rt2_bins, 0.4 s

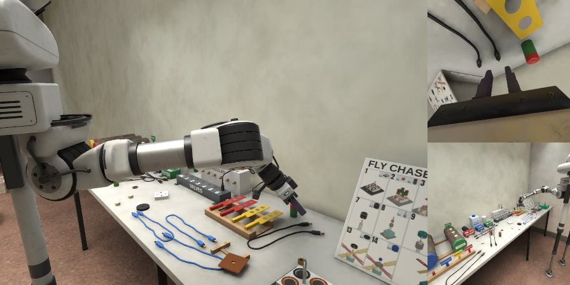R 904 85 67, 59 -18 -79, 28 96 0, 28. Base. Camera 340 -625 504, 34 91 -22, 93 -36 -4

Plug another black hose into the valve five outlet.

0 134 126 97 128 129 126 190 128 128 128
